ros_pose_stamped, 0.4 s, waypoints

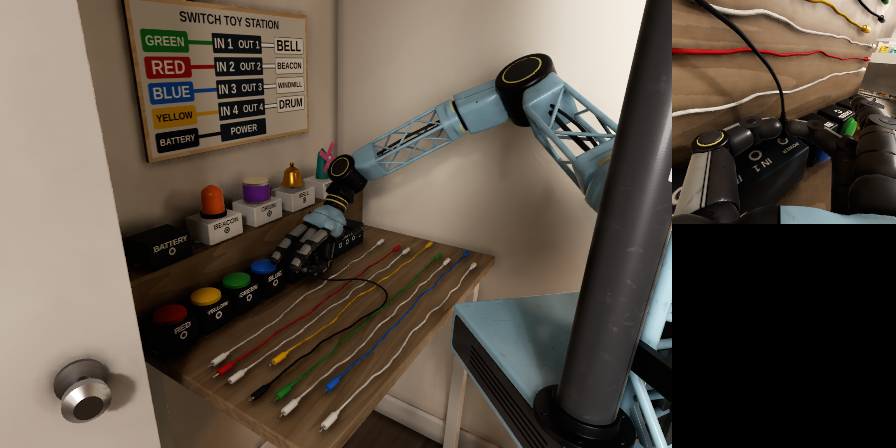R 616 405 36, -45 46 -77, -54 55 64, 3, tips 0 -15 159, 30 96 176, 0 11 161, -30 96 176. Base. Camera -346 504 528, 92 -17 -35, -18 -98 0
pose: {position: {x: 0.6158, y: 0.4046, z: 0.0357}, orientation: {x: 0.354, y: -0.870, z: -0.318, w: 0.126}}
gripper: {position: 0.0030}
thumb: {thumb_x: 0.0000, thumb_y: -0.0150, thumb_z: 0.1585}
index: {index_x: 0.0303, index_y: 0.0955, index_z: 0.1759}
middle: {middle_x: 0.0000, middle_y: 0.0113, middle_z: 0.1609}
ring: {ring_x: -0.0303, ring_y: 0.0955, ring_z: 0.1759}
base: {forward: 0.0000, left: 0.0000, turn_left: 0.000}

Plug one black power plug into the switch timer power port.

pose: {position: {x: 0.6191, y: 0.4077, z: 0.0354}, orientation: {x: 0.353, y: -0.871, z: -0.318, w: 0.125}}
gripper: {position: 0.0000}
thumb: {thumb_x: 0.0000, thumb_y: 0.0086, thumb_z: 0.1406}
index: {index_x: 0.0303, index_y: 0.0945, index_z: 0.1760}
middle: {middle_x: 0.0000, middle_y: -0.0255, middle_z: 0.1281}
ring: {ring_x: -0.0303, ring_y: 0.0945, ring_z: 0.1760}
